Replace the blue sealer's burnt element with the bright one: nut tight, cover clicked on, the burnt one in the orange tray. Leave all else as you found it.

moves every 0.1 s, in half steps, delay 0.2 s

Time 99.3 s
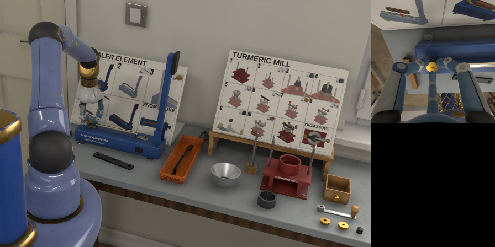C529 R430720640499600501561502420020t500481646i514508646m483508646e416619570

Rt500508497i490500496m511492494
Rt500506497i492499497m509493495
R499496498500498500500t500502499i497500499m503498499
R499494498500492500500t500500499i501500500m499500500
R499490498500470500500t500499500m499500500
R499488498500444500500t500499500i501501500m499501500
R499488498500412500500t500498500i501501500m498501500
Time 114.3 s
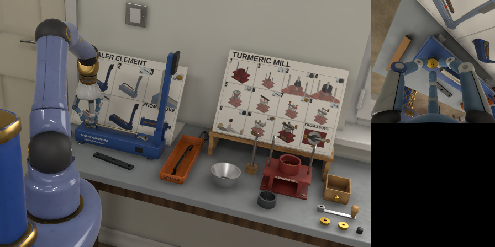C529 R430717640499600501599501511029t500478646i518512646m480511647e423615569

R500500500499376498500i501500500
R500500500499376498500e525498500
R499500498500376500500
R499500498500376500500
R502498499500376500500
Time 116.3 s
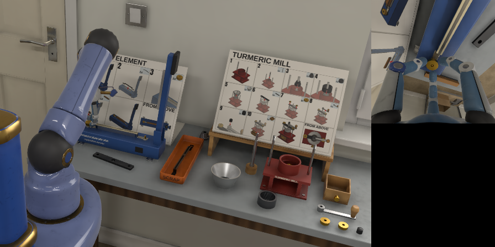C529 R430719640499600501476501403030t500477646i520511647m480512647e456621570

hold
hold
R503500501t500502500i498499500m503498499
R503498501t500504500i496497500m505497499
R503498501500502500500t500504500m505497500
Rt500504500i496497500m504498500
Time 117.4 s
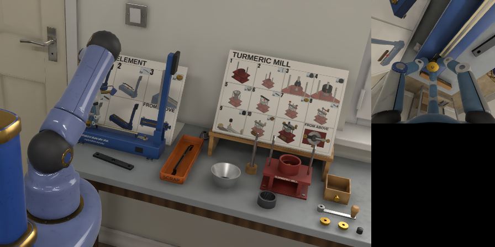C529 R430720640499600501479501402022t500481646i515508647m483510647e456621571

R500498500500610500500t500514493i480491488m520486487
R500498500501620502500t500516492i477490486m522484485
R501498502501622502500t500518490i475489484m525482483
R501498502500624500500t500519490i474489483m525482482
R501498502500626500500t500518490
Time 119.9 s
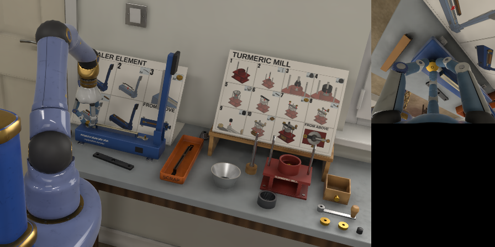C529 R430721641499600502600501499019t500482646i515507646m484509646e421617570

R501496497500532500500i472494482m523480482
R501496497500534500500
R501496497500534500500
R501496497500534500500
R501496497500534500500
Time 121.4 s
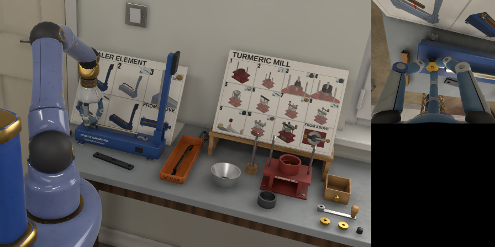C529 R430721641499600501582502442019t500482646i515506646m485511646e417619570

R500498500500512500500t500521489i481486487m520476482
R501498504500512500500t500522488i501484498m519476482
R505498503500514500500t500520489i499486496m522486484
R508502499500522500500t500512494i499492498m520503492
R508502499500528500500i496493496m521503491
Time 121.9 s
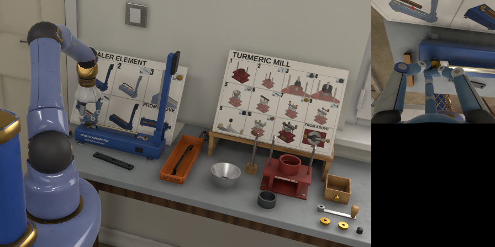C529 R429720641499600501575502434004t500491642i495503636m489491639e416619570

R508504497499520498500t500491504i515504510m498515507
R508506497499508498500i512502510m501513507
R508506497i510501508m502511506
Ri503500504
Ri501499503m502506503
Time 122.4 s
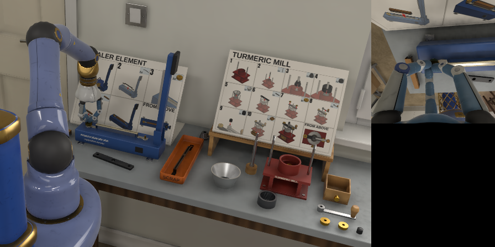C529 R430719641498600502565502424004t500483646i503504643m492498643e415618569

R501500502500500500500m503505503
Ri500499502m504505502
Rt500504499i499498499m505504499
Rt500512495i487491491m515497491
Rt500519491i479487483m523492483
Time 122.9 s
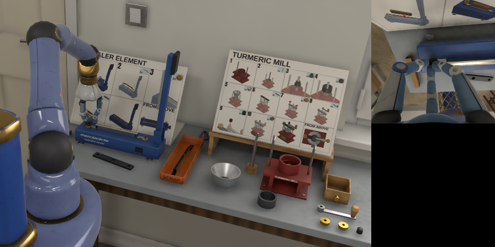C529 R430718641498600502565502424005t500481646i504504646m492499646e415618569

Rt500514493m522493485
Rt500505497i488492491m515497491
Rt500495503i512506502m492508502
Rt500489503i517509502m486510502
R500500500t500486503i520510502m483512502
Ri517509502m485512502
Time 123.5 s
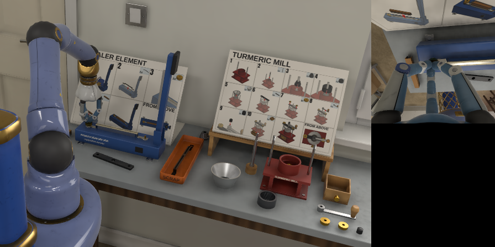C529 R430718641498600502565502424003t500487645i506504645m491500645e415618569

Rt500495500i510505500m489510501
Ri502502500m497504500
Ri499500500m501500500
R502500499500494500500t500502500i497499500m503499500
R501500497500476500500t500504499i496498499m504499499
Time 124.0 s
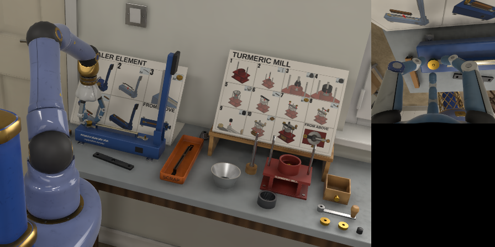C529 R430718641499600502565502424038t500475647i524513647m475514647e415618569

R501502497499452498500t500511496i488493495m512494495
R501504497499428498500t500502499i497499499m503499499
R500504500499412498500t500507498i490495496m510494496
R502506499500406500500t500494503i505503503m496502503
R500508500500408500500t500495502
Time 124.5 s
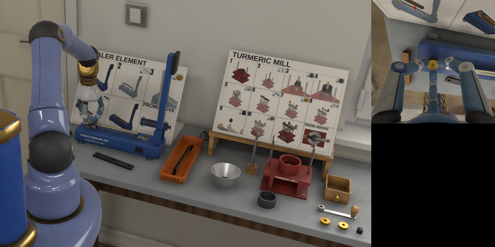C529 R430719640499600501589501455022t500481644i516509644m483510644e418617569

R502510499500422500500t500493502m494504503
R500508500500442500500m496503502
R500504500500468500500t500499500m499501500
R500502500500488500500
R500500500t500501500
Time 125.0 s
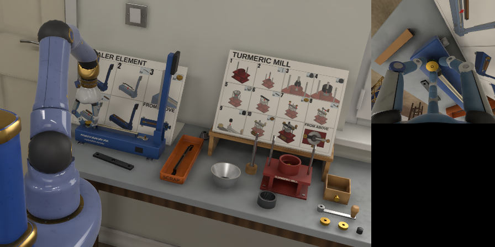C529 R430721640499600501598501521032t500476647i520512647m479512647e423617570

R500500500500500500500
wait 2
R500498500t500503500i497498500m502498500
R498498501t500505500i495497500m504498500
R498498501t500505500m504498500
Rt500505500i495497500m504498500
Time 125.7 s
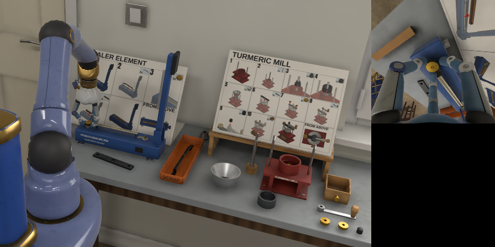C529 R430721640499600501597501524028t500478647i519511647m480511646e423617570

R500498500500502500500t500501499i498499499m501499499
Rt500509496i488493494m511493495
R500500500t500517491i479488486m520488487
Rt500521488i474485481m526485482
Ri475485482m525485483
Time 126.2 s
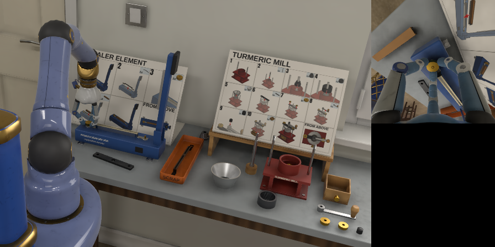C529 R430721641499600501597501523021t500481646i515509647m483510646e423617570

R499498498500502500500t500520489i476485483m524485484
R500498500500510500500
R500498500500516500500
R500498500500518500500
R500498500500518500500
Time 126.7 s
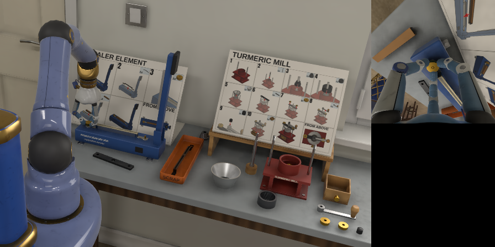C529 R430721641499600501598501518019t500482646i514509646m485510646e423617570

R500498500500520500500m522483484
R500498500502520499500
R500498500502520499500m521481484
R500496500500518500500
R498498501500514500500i474488483m519480484
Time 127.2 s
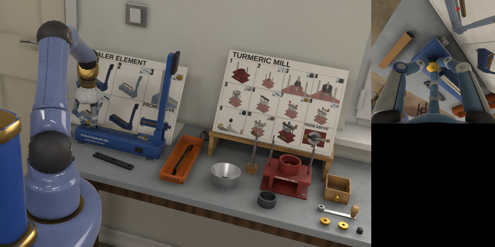C529 R430721640499600502600501502019t500482646i515507646m487512645e421617570

R498498501500510500500
R498496501500508500500i473490483m518478484
R500498500500508500500
R500500500500498500500m517477484
hold
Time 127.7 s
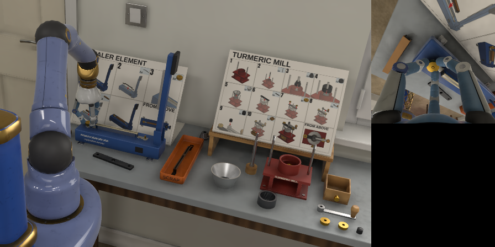C529 R430721640499600501600501492020t500482646i516506646m487513645e421617570

Ri473491483m517476484
hold
Ri473491483m516475484
Rt500512494i484494492m511486492
R500498500t500501500i499499500m501499500
Rt500499500i501500500m499501500
R500498500t500499500i501501500
Rt500499499i501501499m498500499
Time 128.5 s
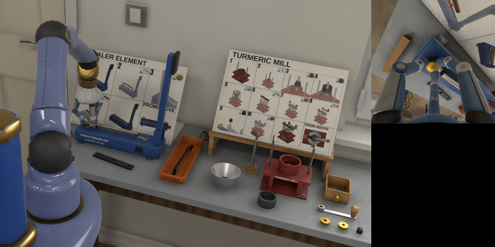C529 R430721640499600501600501494022t500480646i517507647m486513646e421617570

Rt500498499i502501499
Rt500497500i503502500m497501500
Ri502501500m497501500
R500492500t500495500i505504500m494502500
R500476500t500495500i505505500m494501500
R494464496500492500500m494500501
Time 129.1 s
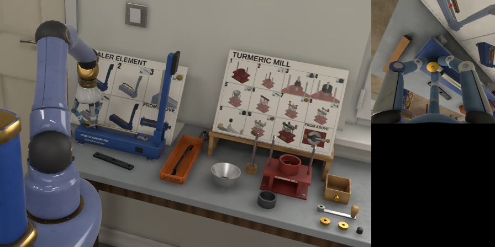C529 R430721640499600501600501493030t500477646i520509646m482515645e421617570

R484462491500474500500
R474468486500450500500t500499501i501501501
R466478482500428500500
R466488480499414498500t500499500
R469496483499410498500
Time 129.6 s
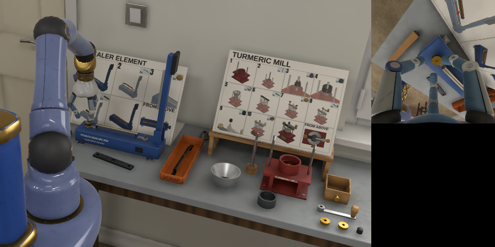C529 R426713638499600502598501519041t500472647i525514646m476515646e421611565

R472502486500408500500
R474506486498408501500
R474506486499408498500
R475508487499406498500
R475510489500406500500
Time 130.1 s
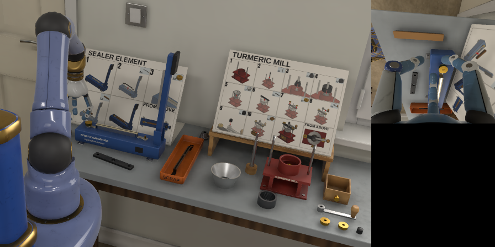C529 R418712634499600501553499585042t500471646i525514647m476515646e424609563

R478514491498408501500
R478514491500408500500
R478516491500408500500
R478518491499406498500
R478522491499406498500
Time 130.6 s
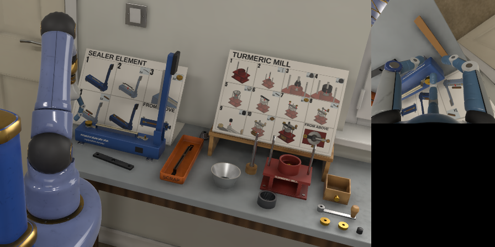C529 R412716631499600502472498596042t500471646i525514647m476515646e428609563

R476526491500410500500
R475528489500414500500
R478532491500428500500
R480536492500450500500
R488530496500470500500
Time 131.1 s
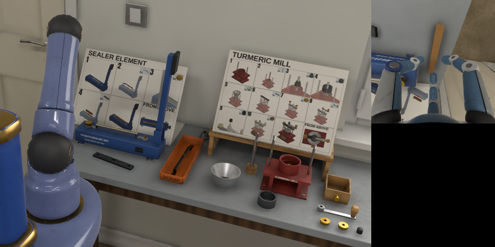C529 R406722629499600501411499546042t500471646i525514647m476515646e431612567

R495516497
hold
hold
hold
hold
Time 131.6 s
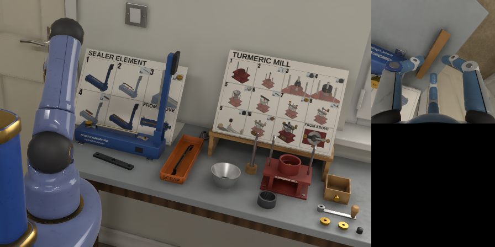C529 R404727628499600501404498528042t500471646i525514647m476515646e431614568

R502510499
R502524499
R502530499
R500530500
R500518500
R500506500500498500500
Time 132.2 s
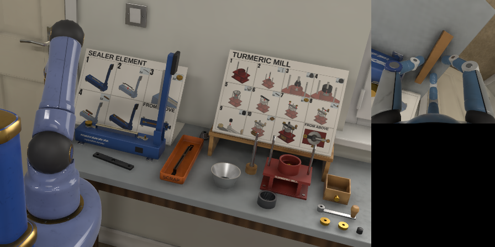C529 R404733628499600501404499528042t500471646i525514647m476515646e430617571

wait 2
Rt500502500i497499499m501498500
Rt500504500i495498499m503497500
Rt500504500i495498500
Rt500504500i496498500m504498500
Rt500504500i497498500m504498500
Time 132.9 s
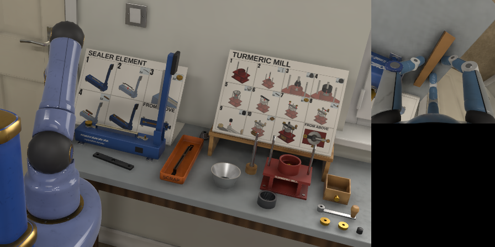C529 R404733628499600501404499528036t500473646i522513646m477513646e430617571

Rt500504500i496497500m504498500
Rt500504500i496498500m504498500
Rt500502500i496498500m504498500
Rt500499500i501500500m504497500
Rm504497500
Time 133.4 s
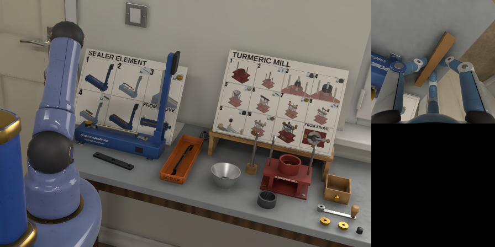C529 R404733628499600501404499528026t500478647i517510647m482511647e430617571

Rm504497500
Rt500503499i497498499m502498499
Rt500508497i491495496m506496496
Rt500512495i486492493m511493493
R500498500t500512495m511492493
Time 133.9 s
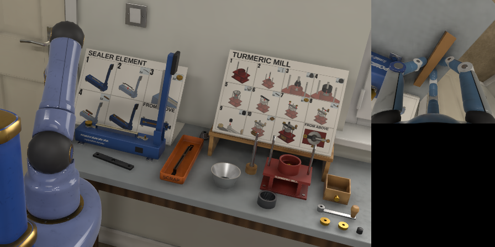C529 R404733628499600501404499528023t500477647i517510646m486509647e430617571

R500484500t500512495i494493496m508492495
R501466502500502500500t500511496i495494497m506493496
R504444501502510499500
R509426503502522499500
R522420508502536499500
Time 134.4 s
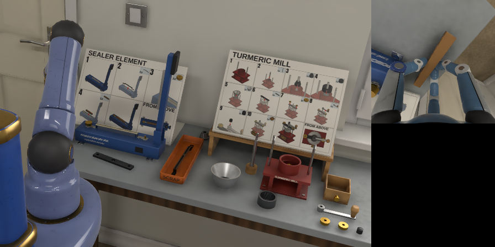C529 R404729628499600501404499529013t500478646i508508643m493508643e431614568

R534426512503546501500
R544444512504552501500
R552460510504552501500
R554474509504552501500
R555482507504552501500
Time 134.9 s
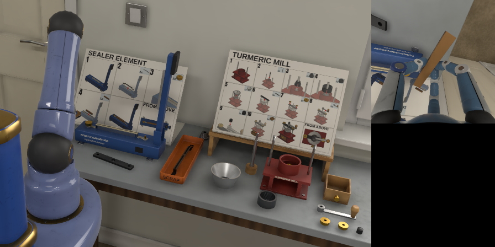C529 R412711630500600505421497562013t500478647i508508643m493508643e432606560

R556488504504554501500
R556490502505552503500
R556492502505552503500
R556492502505552503500
R558496502505552503500
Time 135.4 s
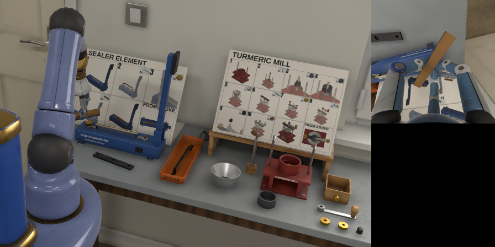C529 R427708632501600508458493591013t500478647i508508643m493508643e435603557

R561498500506552504500
R568500500506552504500
R572504501506550504500
R578512501505546503500
R576522500505538503500
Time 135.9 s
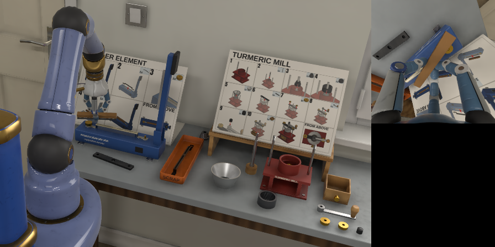C529 R443707633502599512504488599013t500478647i508508643m493508643e438602556

R557530500503522501500
R534532499503510501500
R513520500
hold
R499498498500500500500
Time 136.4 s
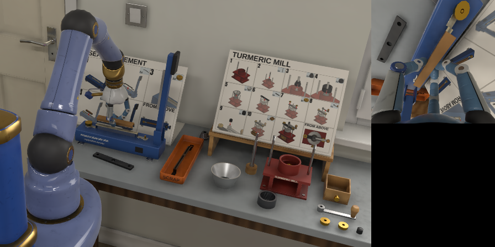C529 R457714633503599514528486595013t500478647i508508643m493508643e443605559

hold
R500500500
R497504499497500499500
R497508499496500499500
R499510498
R500510500
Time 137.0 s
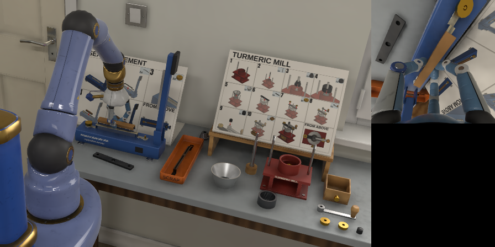C529 R457714633503599513528486595013t500478647i508508643m493508643e442606559

R502508506t500512495i496493497m504493497
R503504514498500501500
R504504511494500502500
R502506506489500504500
R501510504483500506500
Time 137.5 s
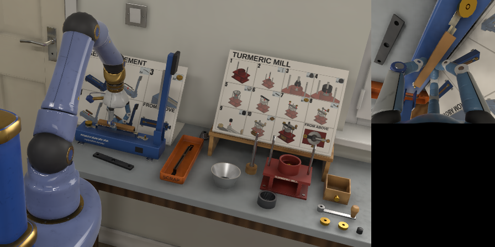C529 R457716634503599511528489595013t500478647i508508643m493508644e443608562

R501512504481498506500
R501512502481498506500
R500510500485500505500
R500508500491500503500
R500506500494500502500
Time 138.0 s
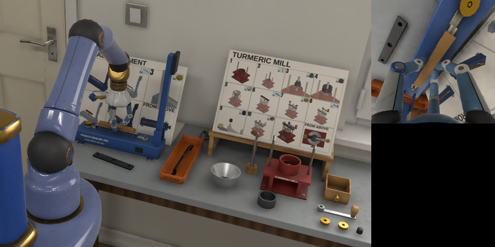C529 R457719635498600496527504596013t500478647i508508643m493508644e445616569

hold
hold
hold
Rt500515493i492491494m508490494
Rt500524487i482485485m518484484
R499500498t500531481i474481476m525480475
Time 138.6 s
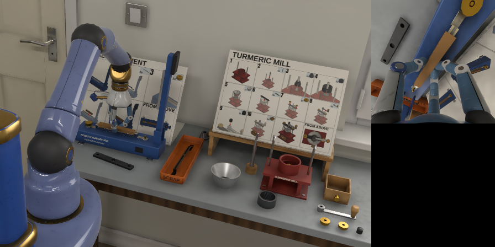C529 R457720635496600492527508596013t500478647i508508643m493508644e446617570

R499504498
R499508498t500531481i475481476m526480475
R500510500
R499510498t500530482
R499512498
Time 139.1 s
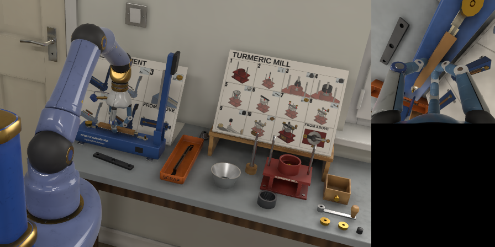C529 R457721635497600493527508596011t500480646i505508642m495508643e446618570

R501516497i476481477
R501520497
R501522497
R499522498
hold
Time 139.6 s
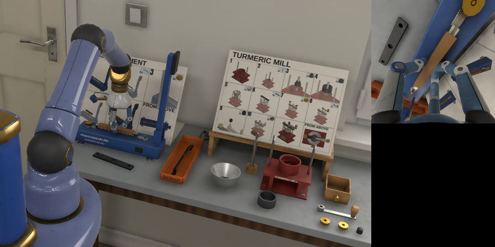C529 R457722635497600493527507596010t500480646i505508642m495508642e446618570

hold
R501522497t500516493i487489491m514489490
Rt500501500i499500500m501500500
Rt500499500i501500500m499500500
Rt500498500i501500500m499500500
R499514498t500497500i501500499m498500499
